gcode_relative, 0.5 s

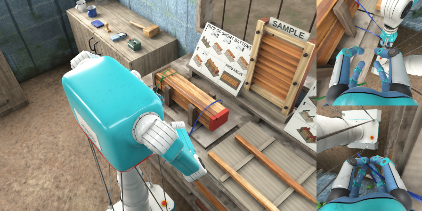R 246 -53 759, -19 8 -98, 70 -69 -19, 6, tips 0 -11 123, 11 0 123, 0 8 123, -11 0 124. L 306 107 971, 26 -66 -70, -49 -72 50, 36, tips 0 25 123, 24 0 123, 0 -25 123, -25 0 123. Base. Camera -320 -792 2093, 40 58 -71, 79 -62 -6

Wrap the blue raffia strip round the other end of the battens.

T1 G91 G1 X0.0 Y0.0 Z0.0 A0.0 B0.0 C0.0 S0.0
T1 M100 (thumb) 0.0 7.6 0.2
T1 M100 (index) -8.8 0.0 1.5
T1 M100 (middle) 0.0 -7.2 1.3
T1 M100 (ring) 9.6 0.0 1.7
T2 G91 G1 X0.0 Y0.0 Z0.0 A0.0 B0.0 C0.0 S36.1
